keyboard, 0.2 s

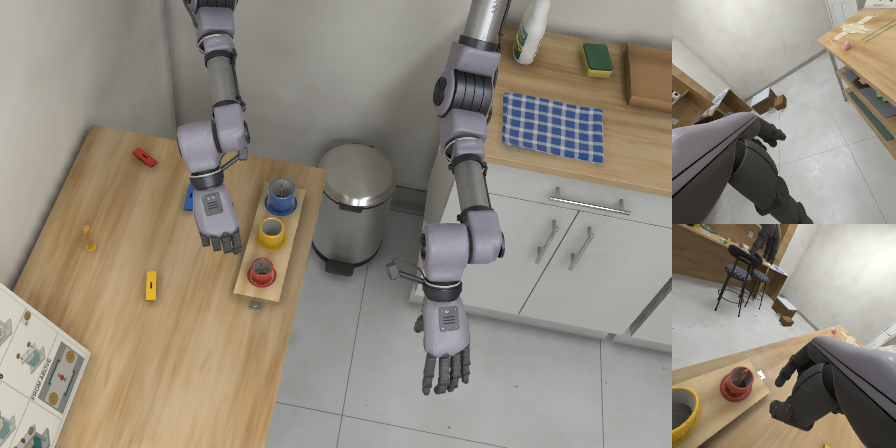R -83 1336 886, 10 99 -5, 31 -8 -95, 8, tips 15 30 124, 22 63 126, 5 44 74, -11 40 66, -27 38 59. L 280 1250 612, 0 100 0, -15 0 99, 96, tips 15 12 123, 26 -105 124, 5 -106 125, -16 -106 122, -40 -102 103. Base. Camera 1452, 8 81 58, 100 -10 0

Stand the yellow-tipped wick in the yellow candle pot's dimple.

R> a24 w4 e14
